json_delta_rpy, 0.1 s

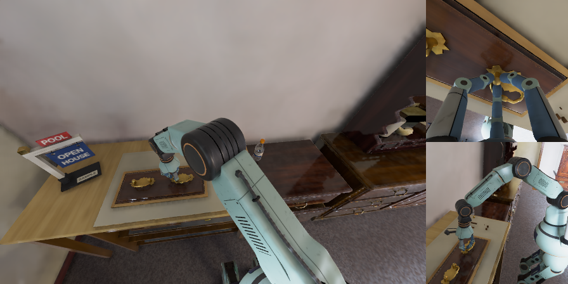R 462 366 61, -1 0 -100, 3 -100 0, 13, tips 0 -14 147, 13 7 146, -12 7 146. Base. Camera 53 202 724, 69 -7 -72, -10 -99 0

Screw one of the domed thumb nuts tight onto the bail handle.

{"arm": {"position": {"x": -0.9, "y": 0.2, "z": -0.1}, "rotation": {"roll": 0.3, "pitch": -0.1, "yaw": -12.1}, "grip": 0.00}}
